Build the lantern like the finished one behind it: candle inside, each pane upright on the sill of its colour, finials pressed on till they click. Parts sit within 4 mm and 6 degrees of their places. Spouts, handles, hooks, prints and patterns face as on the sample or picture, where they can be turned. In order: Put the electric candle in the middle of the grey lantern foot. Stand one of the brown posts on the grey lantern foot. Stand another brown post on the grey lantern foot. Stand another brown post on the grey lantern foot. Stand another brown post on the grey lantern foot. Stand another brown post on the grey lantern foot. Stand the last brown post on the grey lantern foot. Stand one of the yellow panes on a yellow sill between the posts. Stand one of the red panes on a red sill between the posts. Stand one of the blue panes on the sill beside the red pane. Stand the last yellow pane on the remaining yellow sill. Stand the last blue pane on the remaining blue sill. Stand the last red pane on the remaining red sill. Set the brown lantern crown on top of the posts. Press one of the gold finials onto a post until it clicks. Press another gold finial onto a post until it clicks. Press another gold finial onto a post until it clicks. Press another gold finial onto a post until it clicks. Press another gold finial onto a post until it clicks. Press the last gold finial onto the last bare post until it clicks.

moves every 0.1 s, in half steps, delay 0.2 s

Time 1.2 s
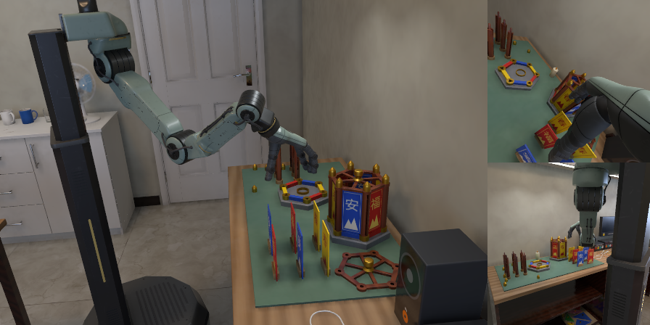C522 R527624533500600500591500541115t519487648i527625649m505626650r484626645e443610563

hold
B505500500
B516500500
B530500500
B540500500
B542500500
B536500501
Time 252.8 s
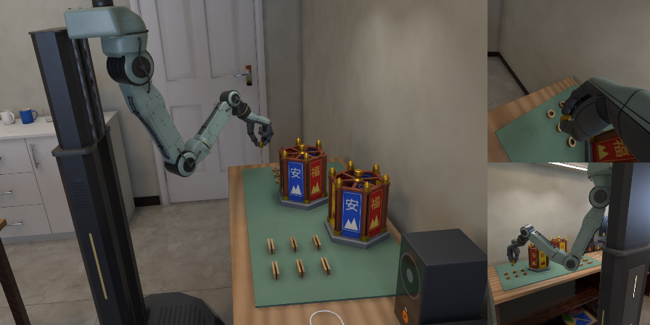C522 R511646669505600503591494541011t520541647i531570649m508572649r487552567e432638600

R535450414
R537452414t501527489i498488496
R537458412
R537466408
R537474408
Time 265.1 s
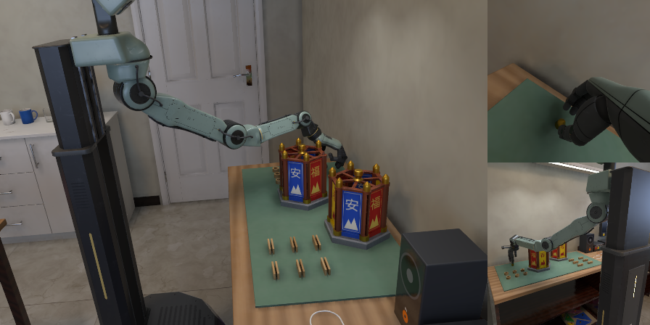C522 R587681665505600500600495498033t520530648i531583650m508582650r487549579e480619618

R500508500t500509501i500490501m500495500
R500502500t500502500i500496500m500495499
Rt500499500i499500500m500498499
Rt501510496i499496498m499492497r500500499
Rt502523492i498490496m499488495r500500496
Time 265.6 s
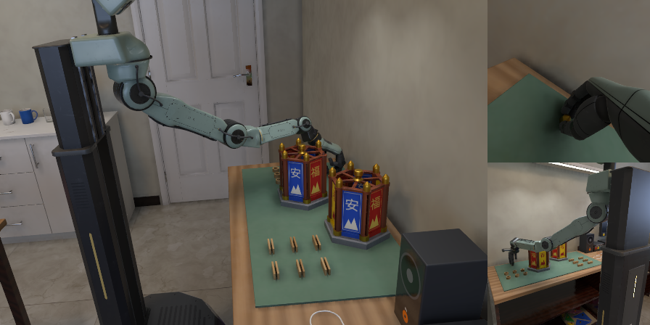C522 R587684665506600500600494498015t520538649i531572650m508573650r487549579e480619618

Rt503531487i498486494m499485493
Rt502529488m499485493r500500496
Rt502526490i498488496r500500497
Rt501519494i498491497m499488495r500500497
R500498500r500501497
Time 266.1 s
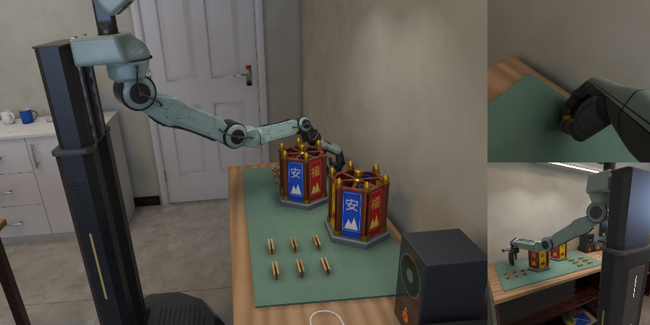C522 R587684665505600500600495498011t521541647i531570649m508572650r487549575e480619618

R500488500r500501497
R500474500r500501497
R500450496
R499430488t500520493r500501497
R499414474500498500500t500522492i499490496m500488495
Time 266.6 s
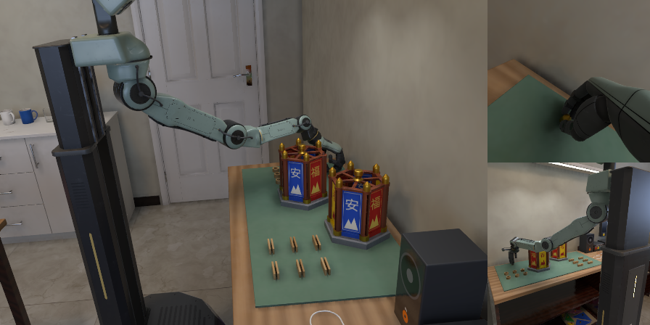C522 R587680665506600500600494498012t521540648i530571649m507571650r487550570e480620617

R500406458t501525491i498488496m500487494r500501498
R501404444500496502500t501528489i498487495m500485493r500501499
R497412434500494502500t502529488m500484493
R498416428498494502500i498487495
R496418428498494502500
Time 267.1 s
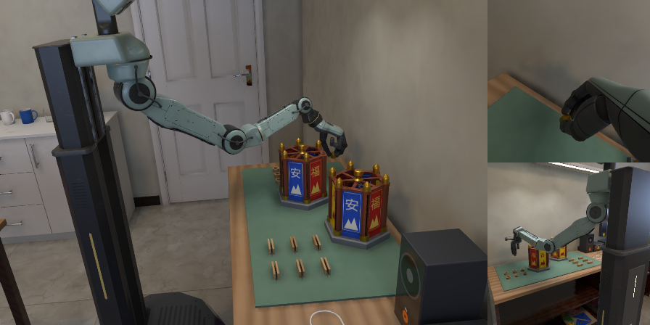C522 R587656655506600500600494501011t520540648i531570649m508572650r487551567e480624611

R490422423500494502500
R480432417500494502500
R473442408500494502500
R463454404498492502500
R455466406498492502500
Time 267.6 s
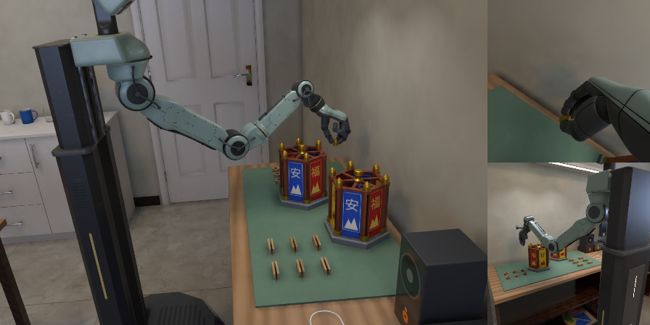C522 R584635634506600501600494507011t520541648i531570649m509572650r487551567e482626600

R449480409500492502500
R450490419500492502500
R455496432500494502500
R466500452500496502500
R479502473
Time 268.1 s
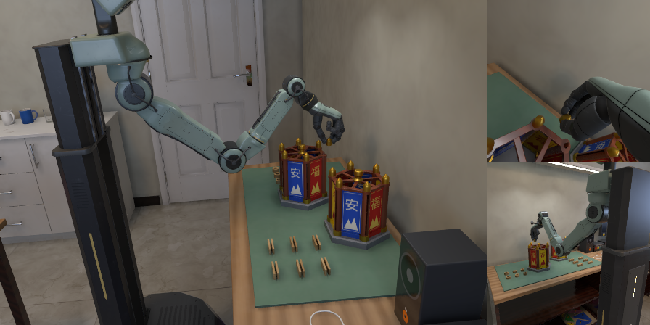C522 R571629610506600501599494514011t520541648i531570649m509572650r487551567e478635588

R493502488
R498500496
hold
hold
hold
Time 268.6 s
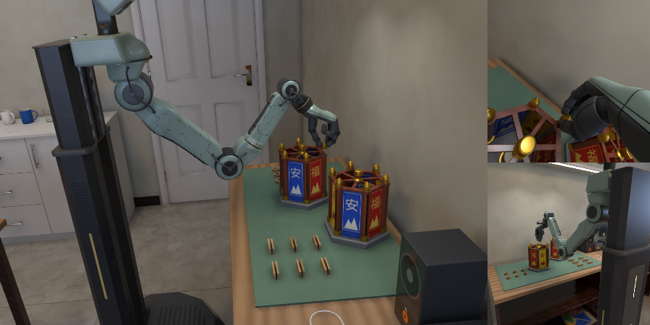C522 R567629605506600501599494515011t520541648i531570649m509572650r487551567e477636585

hold
Rm498483491
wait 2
R498508498498498500500
R496516496496498498500
R496524496
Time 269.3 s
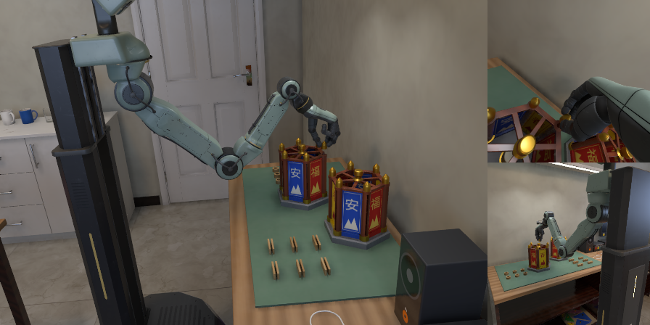C522 R567629605505600500599495516011t520541648i531570649m508572650r487551567e477636585

R498528500
R500520500
R500512500
hold
hold
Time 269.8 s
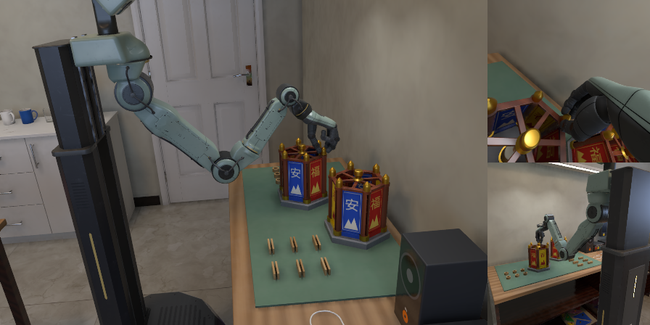C522 R566635604507600499598494516011t520541648i531570649m508572650r487551567e473639585

R498506500t502532486i497486494m499482491
R498508498i497485494m499481491
R498512498
R500520500t503533486
R500526500
